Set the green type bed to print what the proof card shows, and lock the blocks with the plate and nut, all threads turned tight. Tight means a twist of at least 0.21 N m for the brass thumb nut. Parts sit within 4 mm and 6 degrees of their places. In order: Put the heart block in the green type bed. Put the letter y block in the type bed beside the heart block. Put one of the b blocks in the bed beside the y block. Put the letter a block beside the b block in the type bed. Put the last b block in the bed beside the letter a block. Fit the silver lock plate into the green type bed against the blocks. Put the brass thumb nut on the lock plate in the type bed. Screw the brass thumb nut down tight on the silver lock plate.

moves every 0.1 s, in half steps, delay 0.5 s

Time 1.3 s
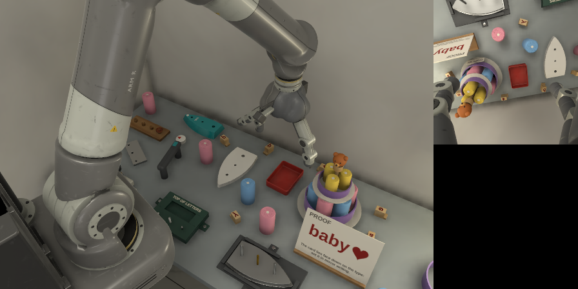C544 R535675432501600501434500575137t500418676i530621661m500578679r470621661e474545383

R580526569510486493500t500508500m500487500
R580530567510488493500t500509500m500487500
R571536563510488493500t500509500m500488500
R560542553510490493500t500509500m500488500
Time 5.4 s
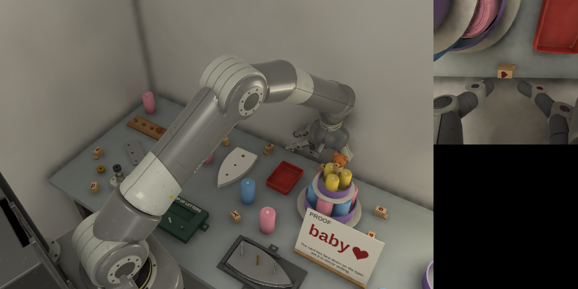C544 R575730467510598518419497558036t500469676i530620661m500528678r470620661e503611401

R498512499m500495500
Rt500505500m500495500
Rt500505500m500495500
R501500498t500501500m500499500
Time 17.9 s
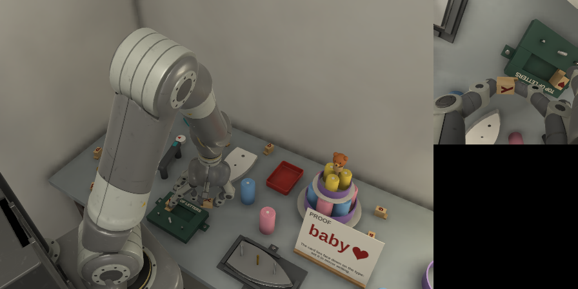C544 R479728428489599500401489496022t500476675i530598675m500521678r470598675e476580369

R457500512497442503500
R462504508497450503500
R472512504499464502500
R482516503499478502500
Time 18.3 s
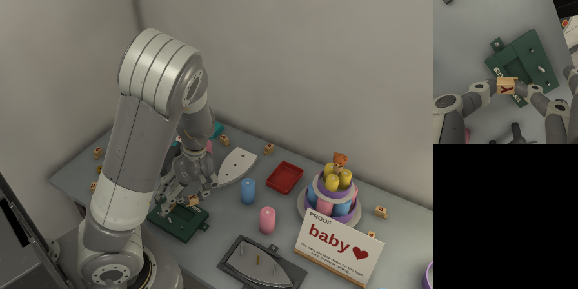C544 R469726429489599494412487454022t500476675i530595677m500521678r470595677e478581372

R491512502500490500500
hold
hold
hold
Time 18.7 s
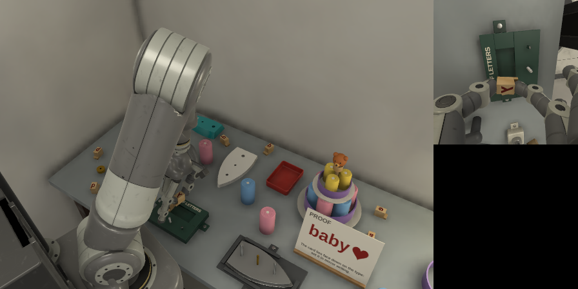C544 R459728432491599488441485421022t500476675i530594677m500521678r470594677e482584377

R500502500
R498506499502502499500
R499518498
R501528498
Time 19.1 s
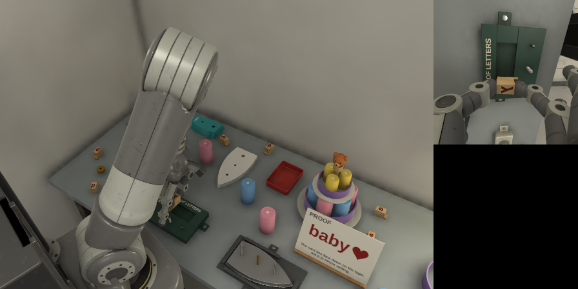C544 R458729432491599487445485418022t500476675i530594677m500521678r470594677e482585379

R500528500
R499522502
R499512502
R501506504502500499500
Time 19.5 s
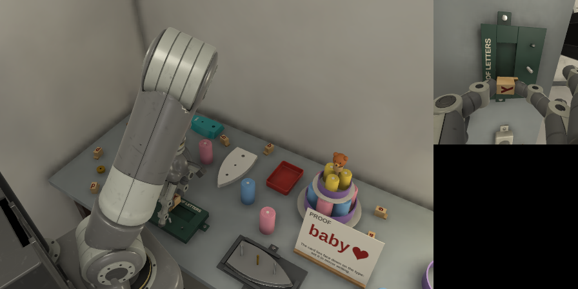C544 R458730432492599489444486418022t500476675i530594677m500521678r470594677e483586380

R498504501506500495500
R494502498510500493500
R495502496510500493500
R497504497508500494500
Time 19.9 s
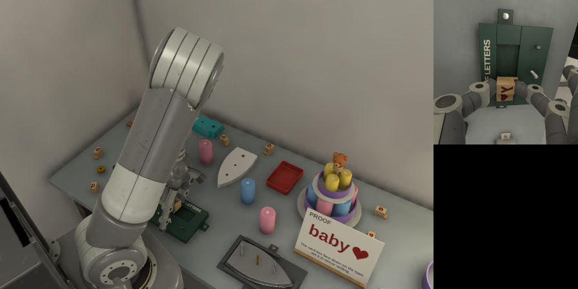C544 R458736432492599488444486418022t500476675i530594677m500521678r470594677e485588385

R499504498505500497500
hold
hold
Rt500510497m500484495
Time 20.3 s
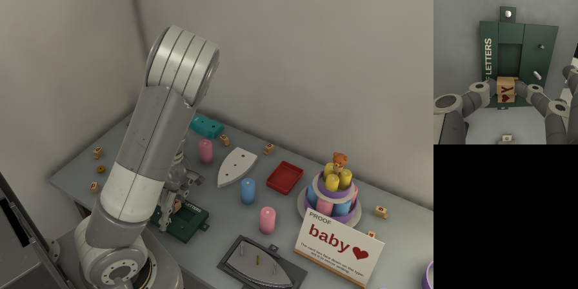C544 R457737432496600495444493418022t500476675i530594677m500521678r470594677e480586384

Rt500504499m500494498
R500500500t500499500m500501500
Rt500498500m500502500
R500500500t500496500m500502500
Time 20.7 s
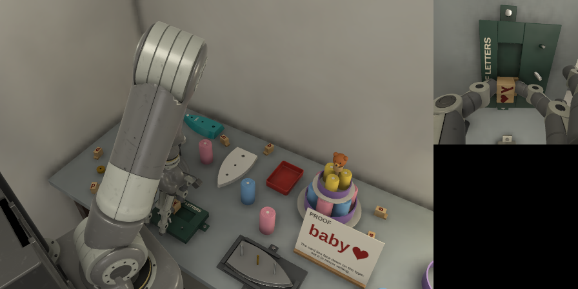C544 R457737432497600497443496418022t500476675i530594677m500521678r470594677e479585384

Rt500496500m500502499
hold
Rt500497500
Rm500501500
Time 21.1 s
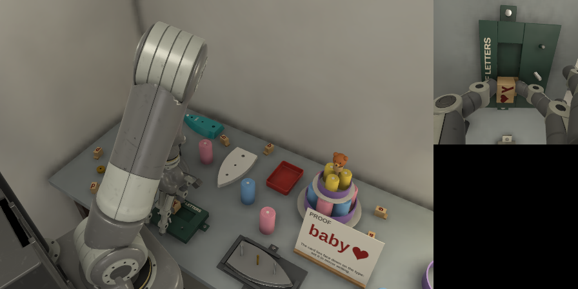C544 R457737432497600497443496418025t500475675i530594677m500523678r470594677e479585384

Rt500498500
hold
hold
R500484500t500498500m500501500
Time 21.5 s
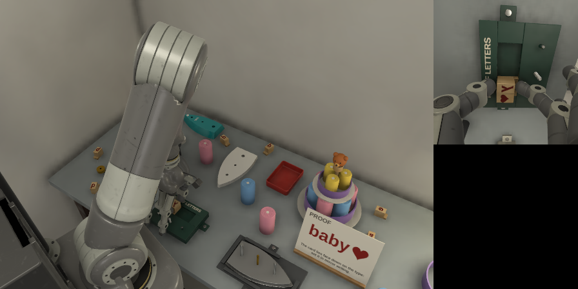C544 R457737432497600497443496418032t500470675i530594677m500526677r470594677e479585384

R498466501
R491448510500498500500t500500501i500514493m500502500r500514493
R479438523i500517491r500517491
R458442544500494500500i500517490r500517490
R439454559500492500500i500514490m500501501r500514490
R427468570498492499500i500512490r500512490
R424476574498492501500i500511491r500511491
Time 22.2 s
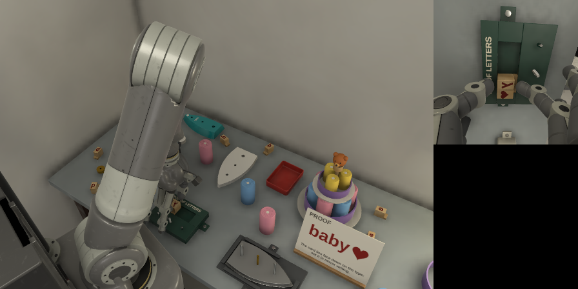C544 R456730433497600497444496417035t500469675i530597676m500527677r470597676e476582378

R422482573499492502500
R421484569500492500500
R418486568500494500500
R420488568502496501500i500501499r500501499
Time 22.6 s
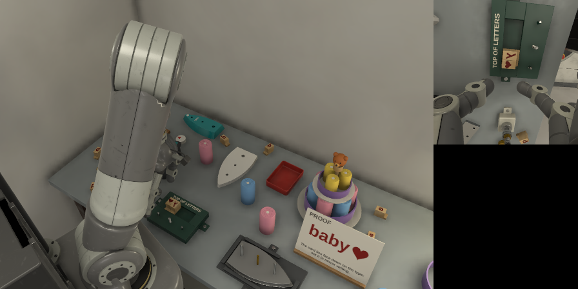C544 R446720442498600497447496415035t500470676i530615665m500528678r470615665e472581382

R420488568502496501500
R418488568502494501500
R416492567502494501500
R418496568500496500500
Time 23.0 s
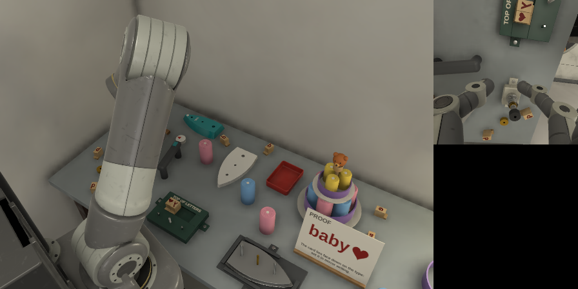C544 R426716460498600495453495412036t500470676i530624658m500529678r470624658e470587397

R420502566500496500500
R418514566502496501500
R424534561502496501500
R434550554502496501500
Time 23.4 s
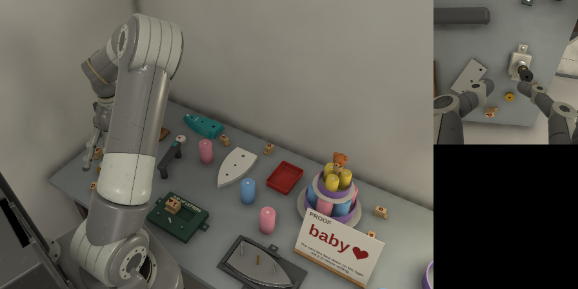C544 R410714473498600495456495410036t500470676i530624657m500528678r470624657e464595412

R453564538
R472568523
R488558511
R496540505
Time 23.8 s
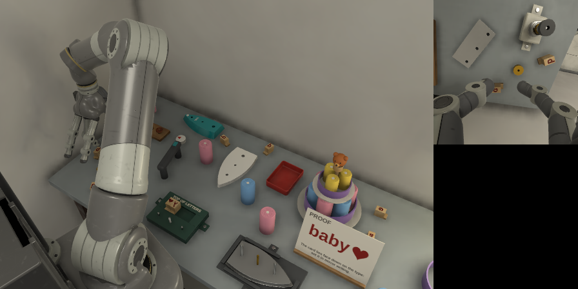C544 R392716487499600494459494409036t500470676i530624657m500528678r470624657e452606427

R500520500502498501500
R501506498
hold
hold
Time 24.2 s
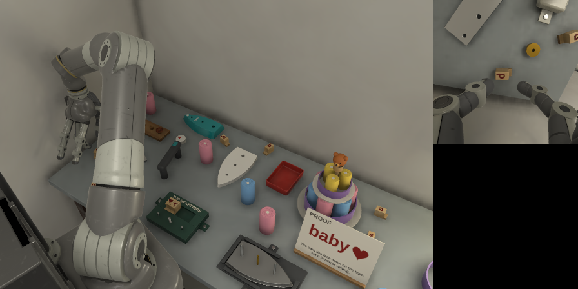C544 R383729495499600494460494409036t500470676i530624657m500528678r470624657e446617436

R502512501
R502526501499500502500
R502530501
R502524501t500505500m500495500
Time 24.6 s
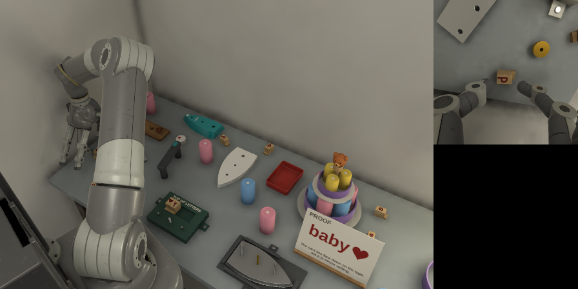C544 R383734495499600495461495408036t500470676i530624657m500528678r470624657e445618437

R501516498t500506500m500494500
R501510498t500506500m500494500
R500506500t500506500m500494500
Rt500502499m500498499
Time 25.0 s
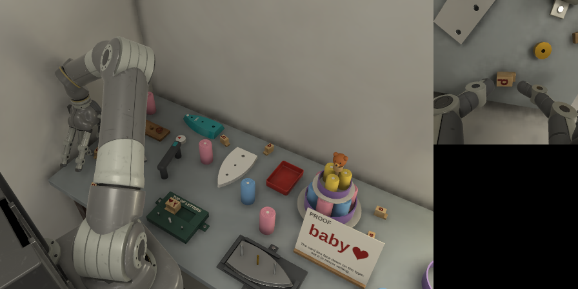C544 R383738496498600495460494408036t500470676i530624657m500528678r470624657e446621438

Rt500506497i500497503m500490496r500497503
Rt500511496i500493506m500482493r500493506
R501496498t500514495i500493506m500477491r500493506
R501484498i500492506r500492506
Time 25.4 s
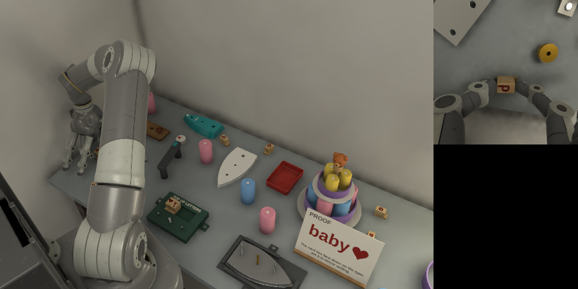C544 R383741495498600495461494408025t500475676i530624657m500523679r470624657e446622439

R502468499501500502500t500514495i500492506r500492506
R507446496i500492506r500492506
R515430490500500500500i500492505r500492505
R530424477498502499500i500492505r500492505
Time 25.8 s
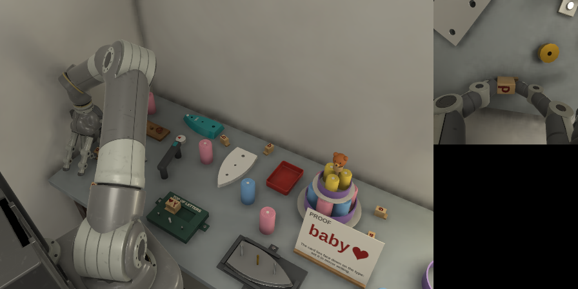C544 R383740495498600495461494408023t500476676i530619661m500522678r470619661e446622439

R544424465i500492505r500492505
R562434453498502499500i500492505r500492505
R570450446498502501500i500492504r500492504
R576468441498502501500
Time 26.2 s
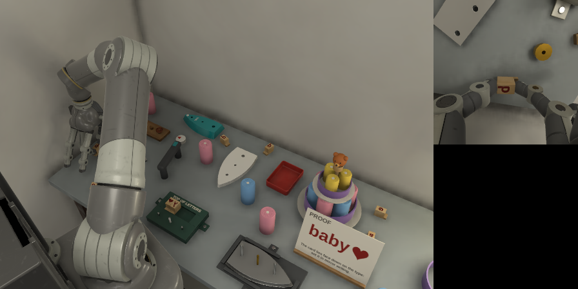C544 R384732495497600496461495408022t500476676i530611667m500522678r470611667e448615435

R580480440496504501500
R581490438i500496501r500496501
R583498439496504499500
R583502437
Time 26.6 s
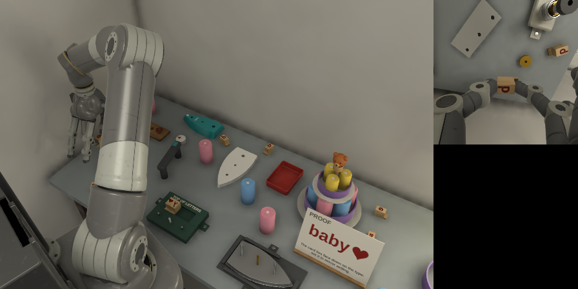C544 R397716485496600495459494409022t500476676i530601674m500522678r470601674e458602422

R581506436498502501500
R581508438498504501500
R581508438
R581508438496504501500e524482438
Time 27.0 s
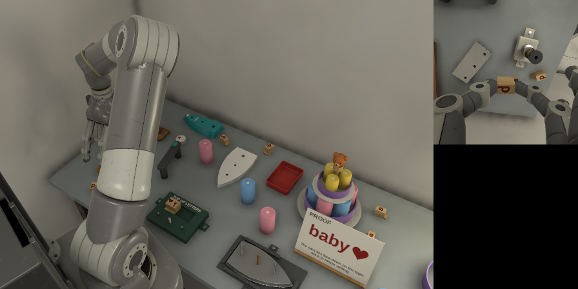C544 R412713473496600494458493410022t500476676i530596676m500522678r470596676e467592407

R579508438e521484442
R579510438498504501500
R577512435496506501500
R578514433496506501500
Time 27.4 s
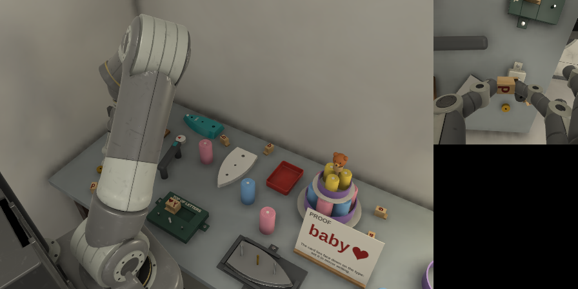C544 R430714459495600493455492411022t500476676i530594676m500522678r470594676e472586393

R571520435496508501500
R550532442494512500500
R526544453493514502500
R510544472495510503500
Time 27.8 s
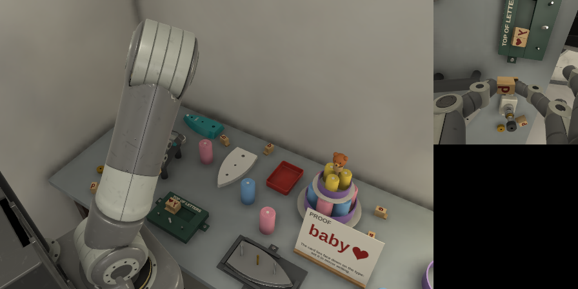C544 R448716446494599492453490412022t500476676i530594676m500522678r470594676e476582379

R503536488
R499520496
hold
hold
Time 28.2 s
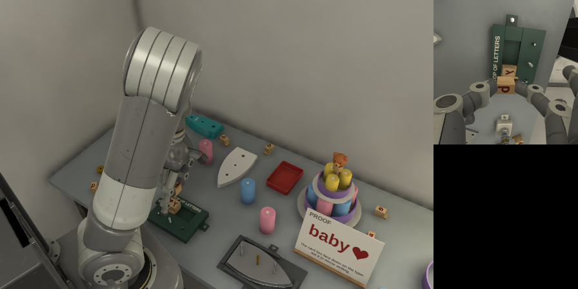C544 R461722432492599489446486417022t500476676i530594676m500522678r470594676e480582374

hold
hold
R500502500
R500508500501502498500
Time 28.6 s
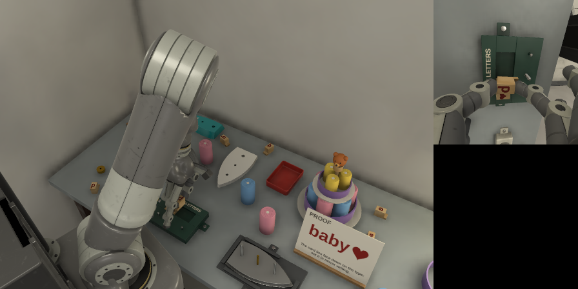C544 R462729429490599488444484419022t500476676i530594676m500522678r470594676e483584376

R500520500
R500530500
R502528501
R500520500
R499512502
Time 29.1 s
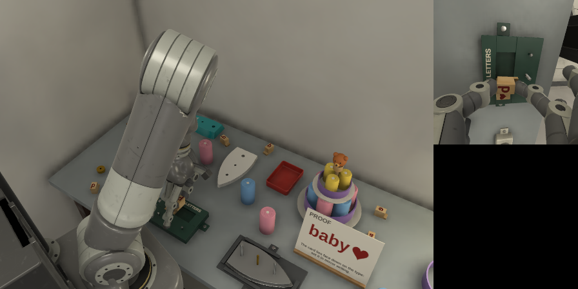C544 R462729429491599488444485419022t500476676i530594676m500522678r470594676e483585377

R501506502501500498500
R498504501506500495500
R494506500511500491500
R494506498511500491500
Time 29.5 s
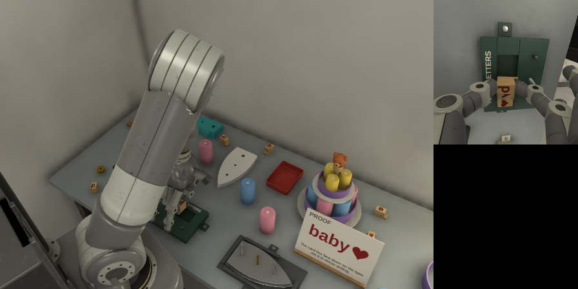C544 R462735429491599488443485419022t500476676i530594676m500522678r470594676e486588382

R497504497508500494500
hold
R500504500502500501500
hold
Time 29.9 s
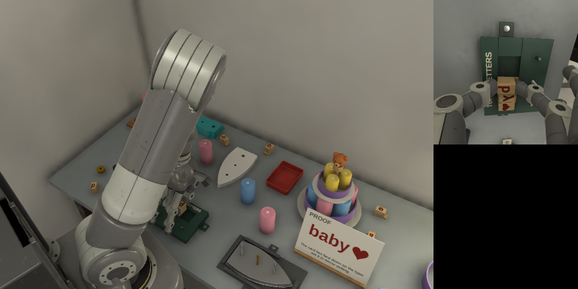C544 R461737430495600492443490419022t500477675i530594676m500522678r470594676e483586383

R500502500
Rt500510497m500483494
Rt500503499m500494498
Rt500499500m500501500
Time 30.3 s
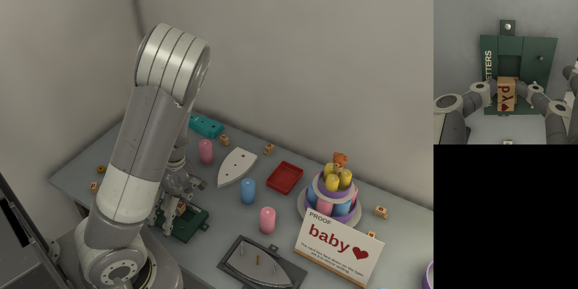C544 R461737429497600496443495418022t500477675i530594676m500522678r470594676e480585382

Rt500498500m500502500
Rt500496500m500502500
Rt500495500m500502499
Ri500504498r500504498
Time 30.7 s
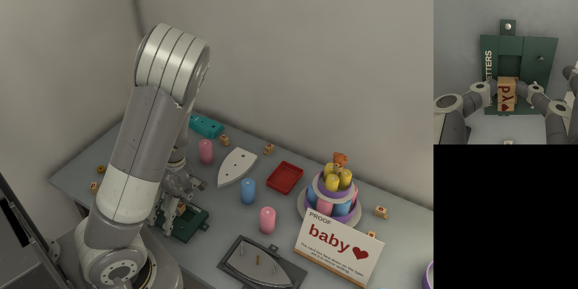C544 R461737429497600496443495418023t500477675i530594676m500523678r470594676e480585382

Rt500495501m500501500
hold
Rt500496501
Rt500496501
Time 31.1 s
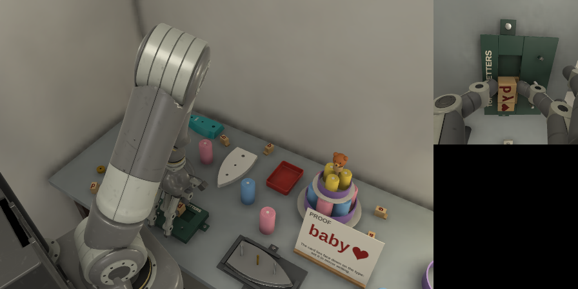C544 R461737430497600496443495418028t500475675i530594676m500526678r470594676e480585382

Rt500496501
Rt500496501
R502498501t500494502i500507497m500501500r500507497
R502482501t500494502i500516491r500516491
R506464500500504500500t500496501i500516491r500516491
R531452493500520500500t500501500i500514491m500501500r500514491
R562448487500538500500i500511492r500511492
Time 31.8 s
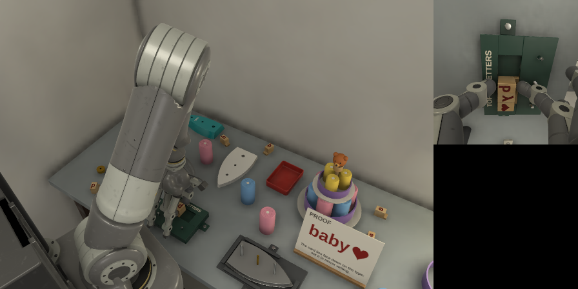C544 R461737430497600496443495418032t500472675i530598674m500527678r470598674e480585382

R589444482499554502500i500510492r500510492
R604442480499564502500
R611444478498570499500
R613444479498572499500
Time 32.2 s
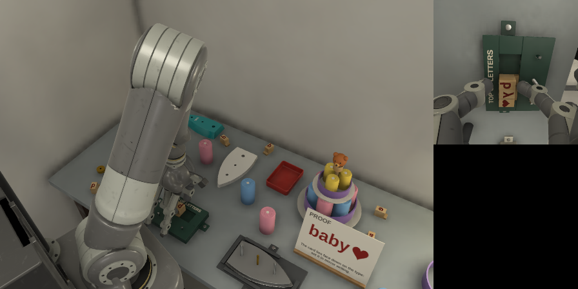C544 R464730429497600496437495422038t500467676i530614665m500528678r470614665e476581375

R613446479500572500500i500501499r500501499
R613448477500570500500
R613448477498570499500
R613448479498570499500
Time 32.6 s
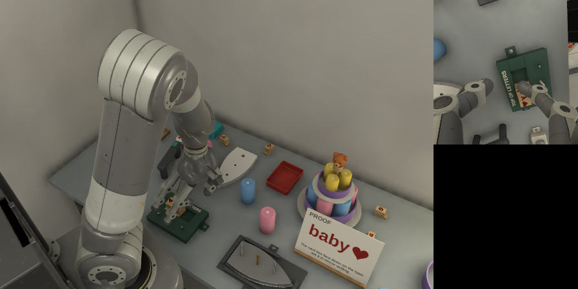C544 R482719426495600498413495452037t500469676i530623658m500528678r470623658e469576362

R613448479498570499500
R613448477499570498500
R611448478499570498500
R611450478500570500500
